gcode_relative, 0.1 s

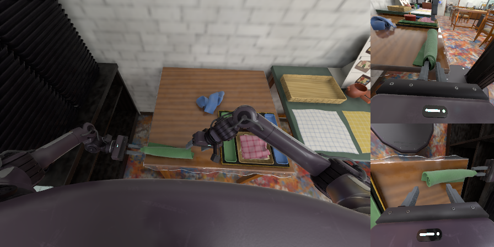R 360 -31 802, 0 43 -90, -8 90 43, 70. L 356 240 729, -1 -95 -31, -100 1 0, 17. Base. Head 3 60. Camera 121 5 1433, 50 2 -87, 5 -100 0

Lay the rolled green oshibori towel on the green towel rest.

T1 G91 G1 X-0.2 Y2.9 Z0.0 A-0.8 B-1.6 C3.7 S70.3
